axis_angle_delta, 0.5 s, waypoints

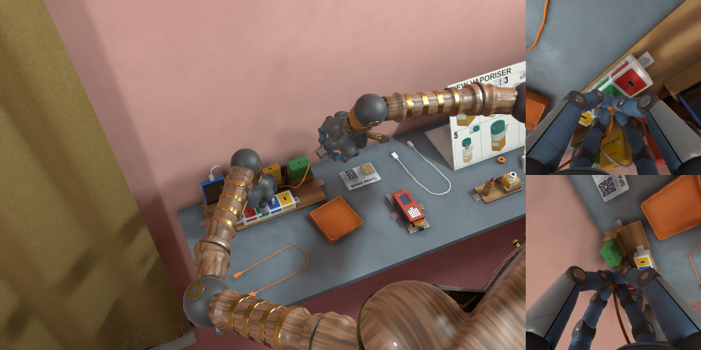R 733 -91 250, 43 10 -90, -18 98 3, 5, tips 0 -13 177, 13 0 178, 1 12 177, -12 0 178. L 787 127 79, 15 -17 -97, 15 98 -14, 3, tips 0 10 178, 16 0 178, 0 -12 178, -13 0 178. Base. Camera -44 514 1425, 54 -27 -80, -51 -86 -6

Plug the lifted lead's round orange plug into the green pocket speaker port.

right position: 0.0 -0.1 0.0; gripper: 0.0; thumb: 0.0 1.8 -1.3; index: -3.1 0.0 -2.2; middle: -0.1 -2.8 -2.0; ring: 3.0 0.0 -2.2
left position: 0.0 0.0 -1.0; gripper: 0.0; thumb: 0.0 -1.9 -1.3; index: -3.1 -0.1 -2.1; middle: 0.0 3.1 -2.2; ring: 3.0 -0.1 -2.1
